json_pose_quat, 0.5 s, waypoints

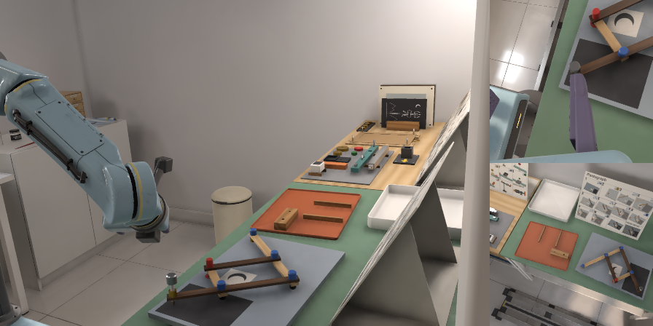R 377 253 213, -30 71 -64, 92 38 0, 72. Base. Camera 888 -374 559, -45 85 -28, 89 45 -7
{"arm": {"position": [0.377, 0.253, 0.213], "rotation": [0.355, -0.503, -0.752, -0.235], "gripper": 0.072}, "base": [0.000, 0.000, 0.000]}

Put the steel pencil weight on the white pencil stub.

{"done": true}
